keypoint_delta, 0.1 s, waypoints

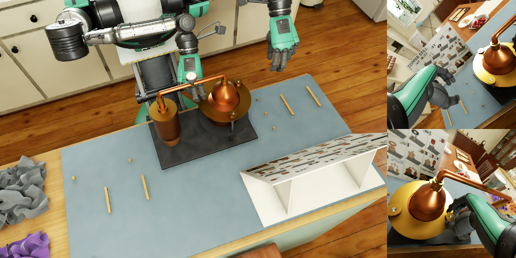R -24 740 584, 14 99 -1, -4 0 -100, 17, tips 16 31 124, 25 64 125, 5 62 124, -10 43 56, -22 42 51. L 201 664 633, 0 100 1, -17 -1 99, 34, tips 15 -22 124, 23 -71 126, 6 -72 125, -10 -40 66, -22 -39 59. Base. Camera 929, -6 85 52, 100 7 0

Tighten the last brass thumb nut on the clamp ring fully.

R500500500500500484501500514t501523492i497485495m501491496r500500500l501498501 L500500500499500504502500495t501500500i501500500m501499500r500500500l500501499 B500500500
